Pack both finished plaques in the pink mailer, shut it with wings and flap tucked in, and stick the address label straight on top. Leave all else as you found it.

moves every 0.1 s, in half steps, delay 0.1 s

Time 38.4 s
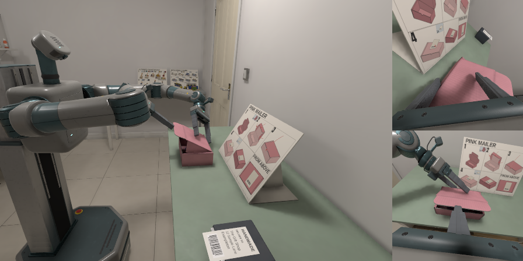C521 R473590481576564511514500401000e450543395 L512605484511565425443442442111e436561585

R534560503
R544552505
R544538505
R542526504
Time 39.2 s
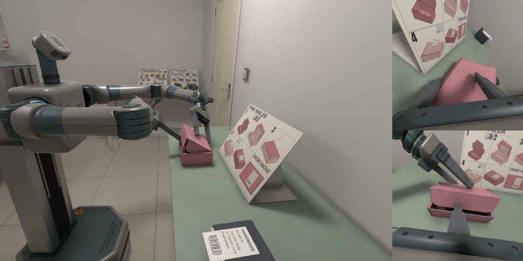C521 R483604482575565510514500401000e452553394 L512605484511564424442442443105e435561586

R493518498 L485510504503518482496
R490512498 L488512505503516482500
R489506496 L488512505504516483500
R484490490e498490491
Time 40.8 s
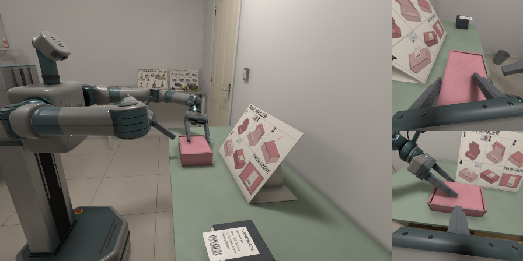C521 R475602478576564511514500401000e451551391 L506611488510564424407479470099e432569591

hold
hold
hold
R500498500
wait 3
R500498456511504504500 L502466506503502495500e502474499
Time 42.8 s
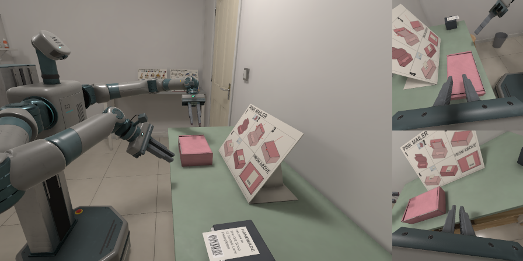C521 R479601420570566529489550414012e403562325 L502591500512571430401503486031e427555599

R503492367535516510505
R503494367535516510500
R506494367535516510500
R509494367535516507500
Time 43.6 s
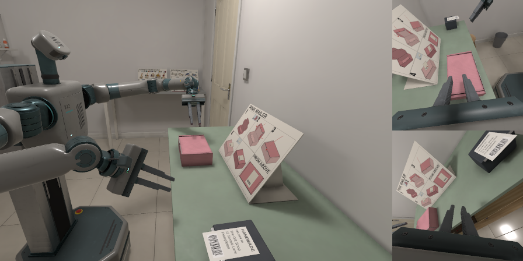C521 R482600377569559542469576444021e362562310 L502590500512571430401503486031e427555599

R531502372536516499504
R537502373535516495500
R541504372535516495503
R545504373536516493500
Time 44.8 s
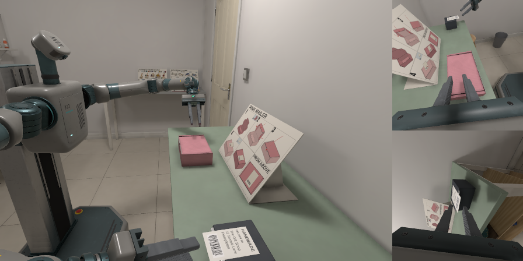C521 R500603326580532550467594493031e364565310 L502590500512571430401503486031e427555599

hold
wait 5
R498496504
R500496506 L498498504
hold
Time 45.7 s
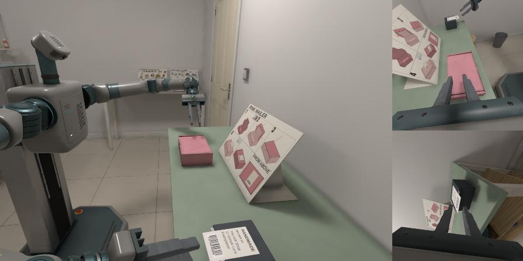C521 R500603327580532550467594493031e364565310 L502590500512571430401503486031e427555599

hold
hold
hold
R528510521500500500497
R556520536e564510511
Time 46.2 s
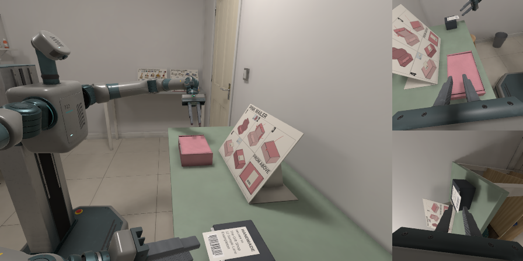C521 R500603327580532550467594493031e364565310 L502590501512571430401503486031e427555599

R564524543e570510512
R548516530
R523504518
R508496506500500500472
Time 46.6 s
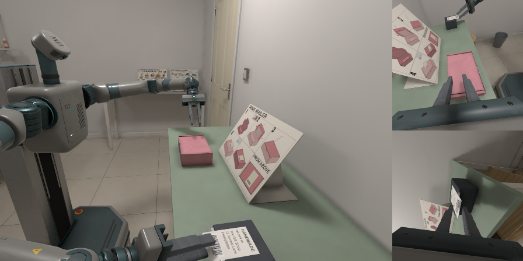C521 R510607333580532550466594493028e372566312 L502591501512571430401503486031e427555599

R500490503
R500492503
R497498503
R497498503
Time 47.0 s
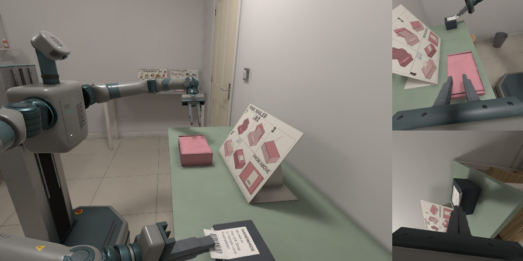C521 R510605333580532550467594494000e373566312 L502590501512571430401503486031e427555599

hold
hold
R500476503
R500452503
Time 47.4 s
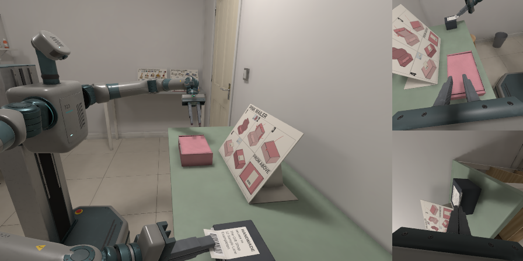C521 R510605333580532550467594494000e373566312 L502590501512571430401503486031e427555599

R493420501
R483404504
R474406525
R473424554
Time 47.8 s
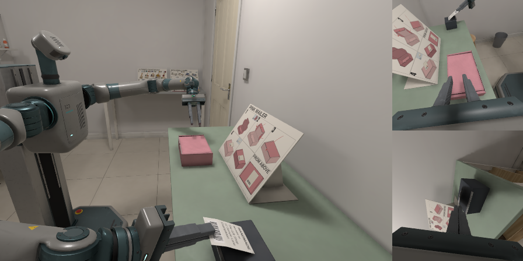C521 R509594333580532550466594494000e371564312 L502590501512571430401503486031e427555599

R478452592500500503500
R484476621
R488490638500500503500
R489496645500500503500
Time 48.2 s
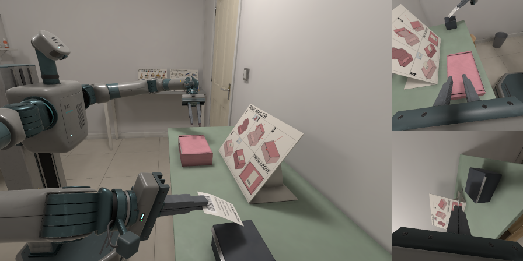C521 R506587348580534550465593493000e367562311 L502590501512571430401503486031e427555599

R489496645500502503500
R487496647500500503500
R489496645500500503500
R489496642500500503500e552484512 Le500502497
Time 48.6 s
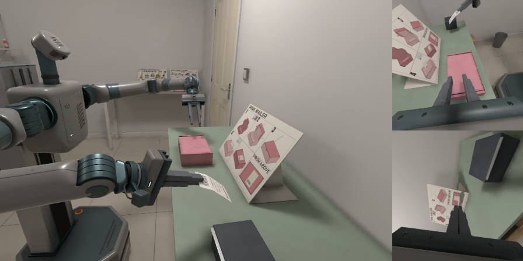C521 R504587371580535549463593493000e369562311 L502590501512571430401503486031e427555599

R489498642501500504500
R490494644501502504500
R489496645
R489498645500502503500
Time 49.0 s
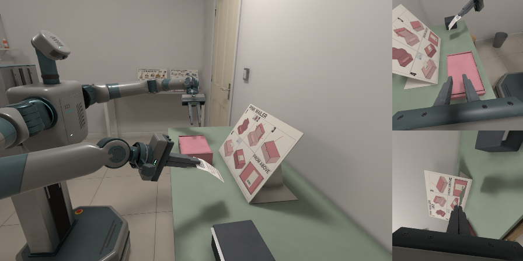C521 R503587394579538549461592493000e377560313 L502590501512571430401503486031e427555599

R490498644500502503500e596496537
R492496645
R492496645500502503500
R490496647500500503500e619530564
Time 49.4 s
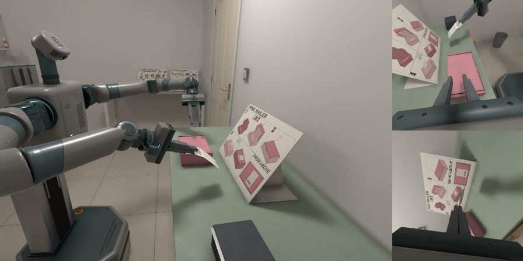C521 R501587418579539548459591493000e392559319 L502590501512571430401503486031e427555599

R489498645500500503500e621552576 Le505506496
R489500645500500503500e623572587
R489498642500502503500e624584605 Le503498497
R489500642501502504500e620594618
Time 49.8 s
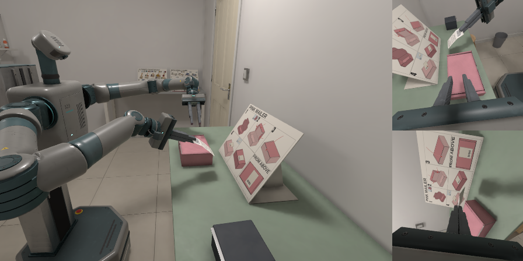C521 R500587442578541548457590493000e411566330 L502590501512571430401503486031e427556599

R490498644500502503500e617602639
R489500645500502503500e607608653
R489500645500502503500e597598662
R488498638501502504500 L497498500
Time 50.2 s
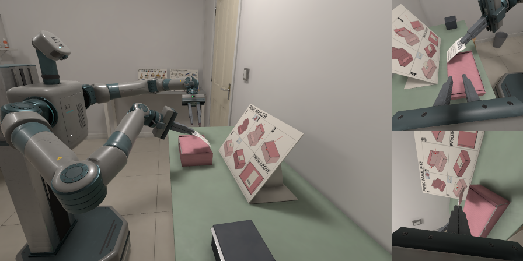C521 R498587465577543547455589493000e430581351 L502590501512571430401503486031e427555599

R491498601
R492496556
hold
hold
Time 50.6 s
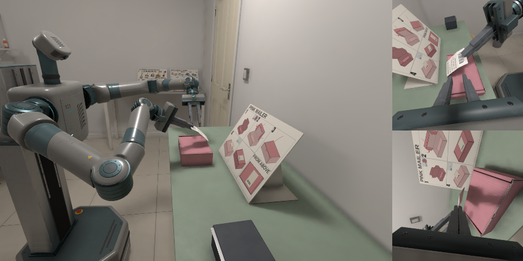C521 R497587481577544546453588493000e441589371 L502591501512571430401503486031e427555599

R497498500
hold
R494508500
R487526497
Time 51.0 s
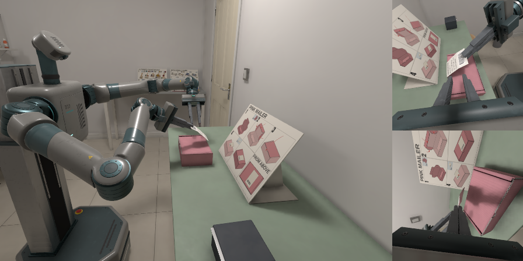C521 R497587481577544546453588493000e441590372 L502590501512571430401503486031e427555599

R481542495e483554504
R475548495e478566505
R473548496 L498506486
R472546495 L502520456
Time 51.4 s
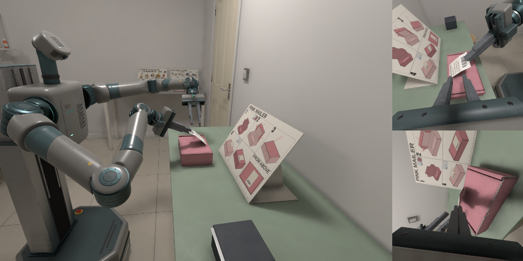C521 R494594481577544546453588493000e439596372 L502591501512571430401503486031e427555599

R473546496e474564506 L506538430
R476546496e471568506 L508550413
R482542497 L509558411
R487534497 L507564418
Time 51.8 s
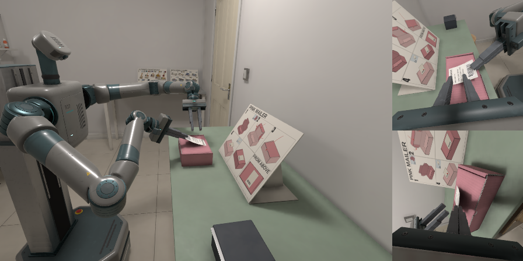C521 R490602480577544546453588493000e435606372 L503597490511571430401503486031e431557594

R489526499 L504564434
L502552459
L500534482
L499520496
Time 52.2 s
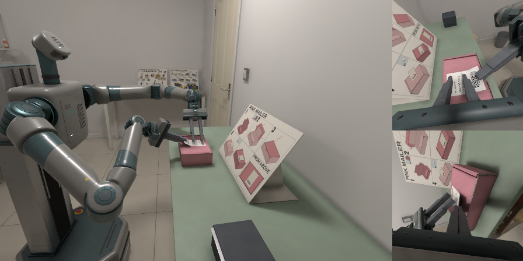C521 R489606480577544546453588494000e432611372 L505607480512571430401503486031e435562586

hold
hold
hold
R497494500499500498510
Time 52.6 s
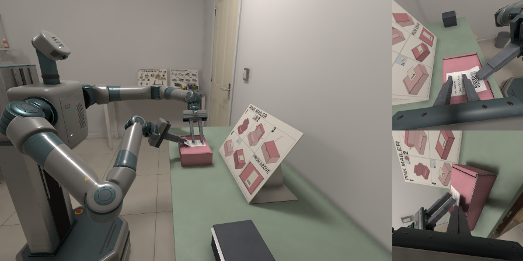C521 R489607480577545546453588493000e432611372 L505607480512570430401503486031e435563586

hold
hold
hold
R497496500
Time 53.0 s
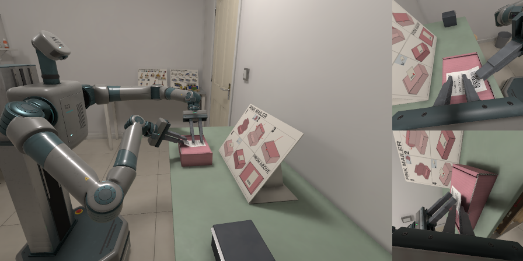C521 R489606480577544546453588493010e432611372 L505608480512570430401503486030e435564586

R481486490
R465470474500500500509 L499504498500500500504
R466452447e491468452 L494494500
R483440423500500500510e482452429 L487482497500500500513
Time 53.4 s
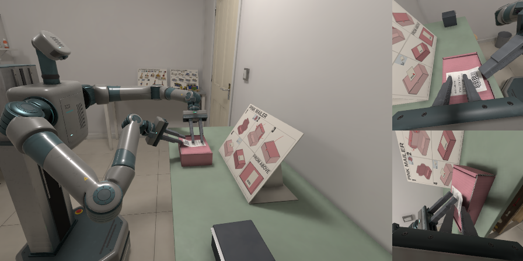C521 R485603478577544546454588493019e432611371 L505608480512570430401503486034e435564586

R501432405e474438410 L464480494
R510428397500500500510e465432402 L443484491
R513424395e458430400 L442502494
R516426398e453434406 L463516497
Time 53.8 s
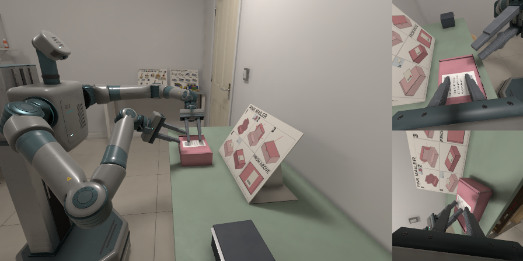C521 R486593462577544546454588493039e429602358 L499606479512571430401503486047e434562588

R514444423 L484520500
R508468457 L496516501
hold
hold
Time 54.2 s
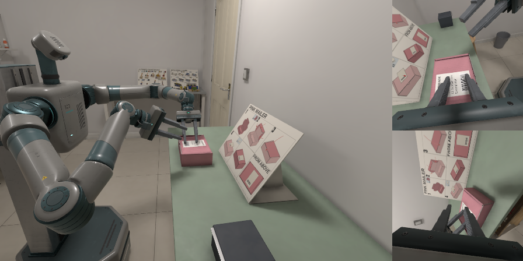C521 R488584451577544546454588493039e422593346 L496608478512570430401503486047e433563590

L498504501501500502500
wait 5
R497500500
hold
hold
hold
L496470511
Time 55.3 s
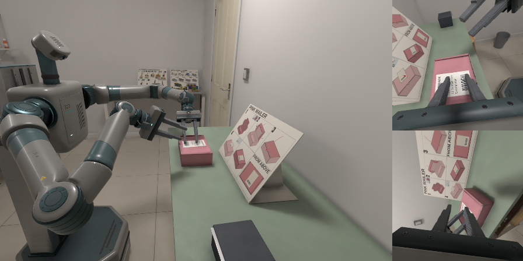C521 R488585450577544546454588493039e422593345 L496608478512570430401503486047e433563590

L493440526
L487416553
L479418578e464462554
L475424594e455468564
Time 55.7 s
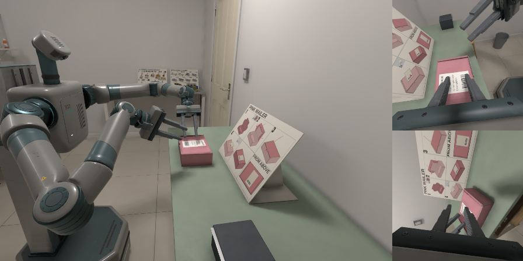C521 R488585450577544546454588493039e422593345 L495600483512571430401503486047e431559593

R498498501 L475430601e450472565
L474432603
L476436599
L481452571
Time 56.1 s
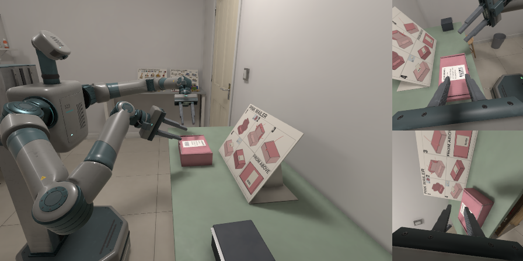C521 R488585450577544546454588493039e422593345 L491588500512570430401503486047e423554604

L488474539
hold
hold
hold
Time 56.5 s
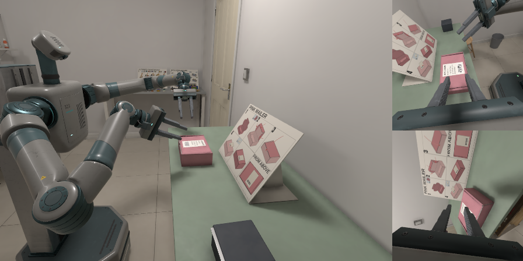C521 R488585450577544546454588493039e422593345 L490584507512571430401503486047e419552609

hold
hold
hold
L499498498
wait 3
L520516465500500500489
L542534428500500500477
L560550397
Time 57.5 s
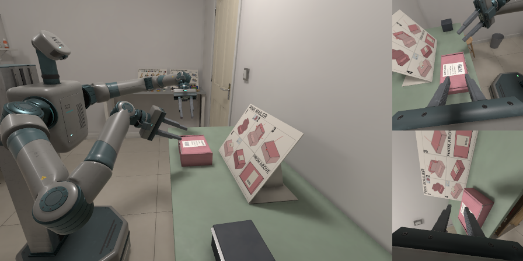C521 R488585450577544546454588493039e422593345 L490584506512571430401503486037e419552608

L566554389502500499489
L566554389e569518395
L562556393500498497500
L557568400
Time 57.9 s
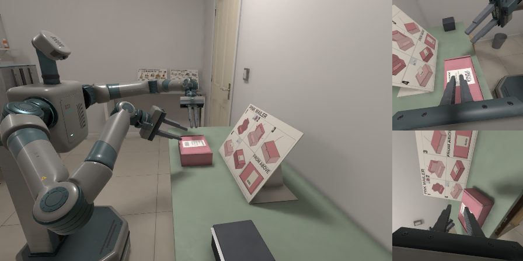C521 R488585450577544546453588493039e422593345 L501593489511571430401502487013e431556593

L549578412
L532570439
L516552469499498498503
L505528491
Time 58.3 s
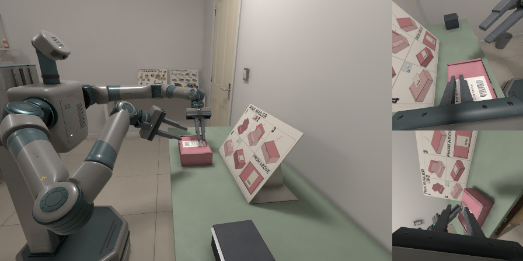C521 R488585450577544546454588493039e422593345 L510605474511571431401502486013e439561578

L500514500500498500495
L498506501500500500500
hold
hold
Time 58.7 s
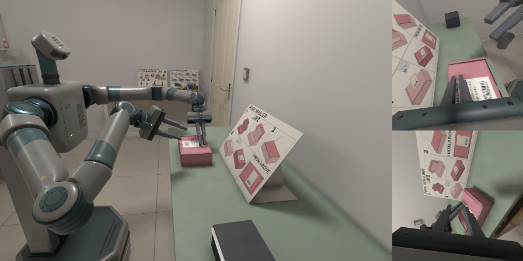C521 R488585450577544546454588493039e422592345 L511608473512570430401503486011e439563577

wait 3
L493472511501500502504
L487440524501500502514
L476416552
L465414576500500500510
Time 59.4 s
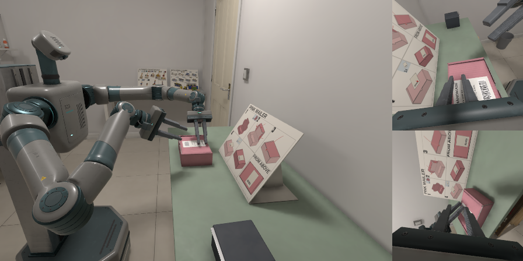C521 R488585450577544546453588493039e422593345 L511605474512571430401502486025e439562578

L459424594
L457430601500500500510
L457432601e451472578
L458436596e454470567
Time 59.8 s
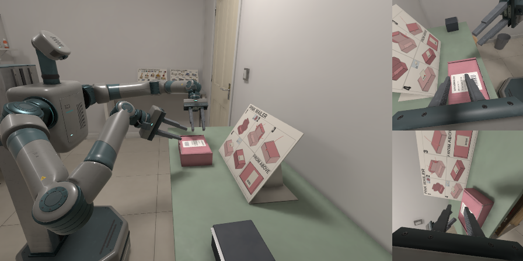C521 R488585450577544546454588493039e422593345 L505592487512571430401503485045e433555590

L468454568500502500500
L481474537
hold
hold
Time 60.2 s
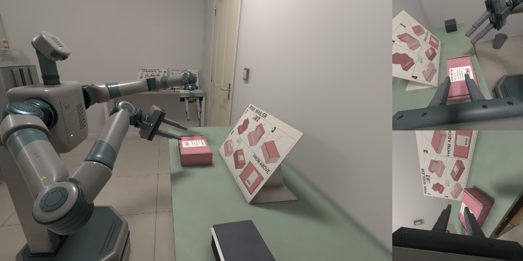C521 R488585450577544546454588493039e422593345 L499584500512571430401503485045e426552600

hold
hold
hold
hold
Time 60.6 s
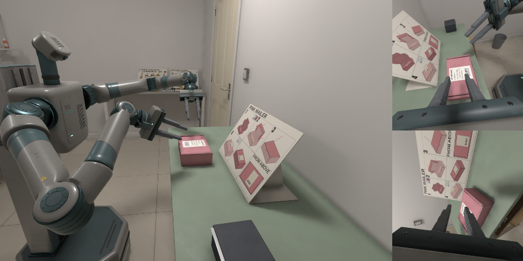C521 R488585450577544546454588493039e422593345 L499584500512571430401503486045e426551600

hold
hold
hold
hold
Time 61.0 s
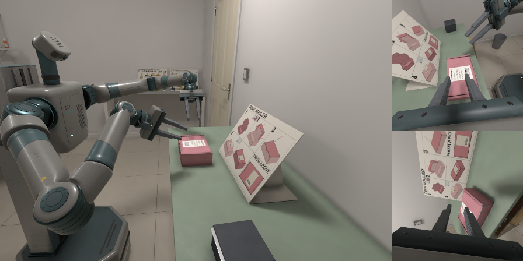C521 R488585450577544546454588493039e422593345 L499584500512571430401503486045e426551600

hold
